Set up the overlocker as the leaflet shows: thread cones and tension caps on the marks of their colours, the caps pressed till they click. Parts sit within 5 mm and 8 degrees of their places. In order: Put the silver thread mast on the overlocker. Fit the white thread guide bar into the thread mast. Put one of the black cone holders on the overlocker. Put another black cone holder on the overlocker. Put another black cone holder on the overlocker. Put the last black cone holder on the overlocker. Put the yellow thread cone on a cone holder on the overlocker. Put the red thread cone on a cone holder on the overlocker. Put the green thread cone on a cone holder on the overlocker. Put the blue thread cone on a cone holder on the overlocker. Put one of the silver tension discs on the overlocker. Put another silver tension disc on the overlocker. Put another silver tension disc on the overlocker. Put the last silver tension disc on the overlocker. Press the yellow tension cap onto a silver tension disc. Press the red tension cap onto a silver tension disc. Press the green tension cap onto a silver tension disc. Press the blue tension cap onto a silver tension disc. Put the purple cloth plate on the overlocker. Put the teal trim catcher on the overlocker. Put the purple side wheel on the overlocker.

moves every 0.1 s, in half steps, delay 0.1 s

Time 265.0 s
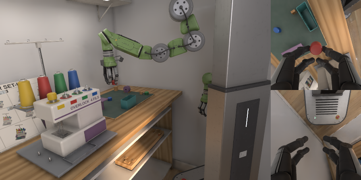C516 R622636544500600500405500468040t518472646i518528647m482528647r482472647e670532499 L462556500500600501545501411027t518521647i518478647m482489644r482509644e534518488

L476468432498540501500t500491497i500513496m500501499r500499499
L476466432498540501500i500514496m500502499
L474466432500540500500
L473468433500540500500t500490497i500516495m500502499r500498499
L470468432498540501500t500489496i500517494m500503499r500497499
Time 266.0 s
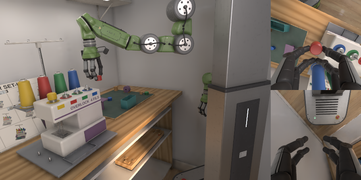C516 R622636544500600500405500468040t518472646i518528647m482528647r482472647e670532499 L446539463501600501470501404027t518521647i518478647m482492643r482507642e515503475

L467466435501540502500i500514495m500499500r500501501
L465466435499540502500
L465466435499540502500t500490497i500516495m500501500r500499500e455468467
Re499500502 L465466435499540502500e459462466
L465466435499540502500e459462464
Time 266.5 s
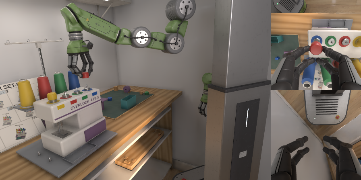C516 R622636544500600500405500468040t518472646i518528647m482528647r482472647e669532500 L436531446501600501438502421027t518521647i518479647m482491643r482507643e504494466

L465468435499542502500i500515495m500499500e459462464
L465468435499540502500t500491497i500514496r500501500e459460464
L468474438499538502500i500513496m500498500e463464465
L473508449499532502500t500492497m500498501r500502501e475490472
Re501498502 L481542464499524502500t500491497m500499500r500501500e484520482
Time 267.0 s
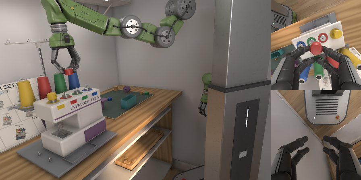C516 R622636544500600500405500468040t518472646i518528647m482528647r482472647e670533499 L427524429502600501415502448027t518521647i518479647m482491643r482508643e494484456

L491554482t500489496i500516494m500502499r500498499e494534493
L496544495497504503500t500488496i500518494m500504498r500496498
L501530502t500487496i500519493m500505498r500495498
L501512504t500487495i500520493r500496498
L503504503i500519493r500497499
